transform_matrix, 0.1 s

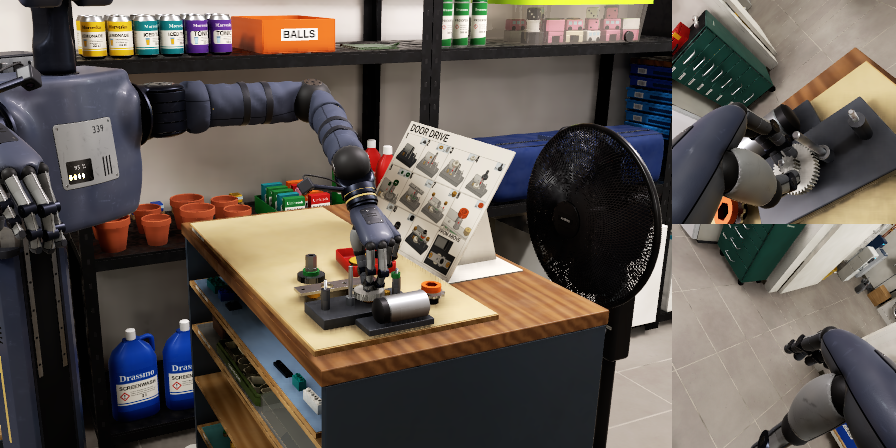R 454 -353 306, 0 0 -100, 100 0 0, 96, tips 15 -12 123, 21 106 124, 4 106 125, -13 107 122, -28 104 102. L 555 257 72, 1 0 -100, -86 50 -1, 10, tips 16 -35 124, 23 -60 125, 6 -61 125, -10 -43 56, -22 -41 51. Base. Camera 1283 -882 590, -55 78 -29, 82 58 0
right matrix: 0.000 1.000 0.000 0.454 1.000 0.000 0.000 -0.353 0.000 0.000 -1.000 0.306; gripper: 0.096; thumb: 0.015 -0.012 0.123; index: 0.021 0.106 0.124; middle: 0.004 0.106 0.125; ring: -0.013 0.107 0.122; little: -0.028 0.104 0.102
left matrix: -0.503 -0.864 0.007 0.555 -0.864 0.503 0.002 0.257 -0.005 -0.005 -1.000 0.072; gripper: 0.010; thumb: 0.016 -0.035 0.124; index: 0.023 -0.060 0.125; middle: 0.006 -0.061 0.125; ring: -0.010 -0.043 0.056; little: -0.022 -0.041 0.051
base: 0.000 0.000 0.000

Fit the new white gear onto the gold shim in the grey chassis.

left matrix: -0.503 -0.865 0.008 0.555 -0.865 0.503 0.002 0.257 -0.006 -0.006 -1.000 0.067; gripper: 0.000; thumb: 0.016 -0.046 0.121; index: 0.022 -0.054 0.123; middle: 0.006 -0.056 0.123; ring: -0.011 -0.042 0.056
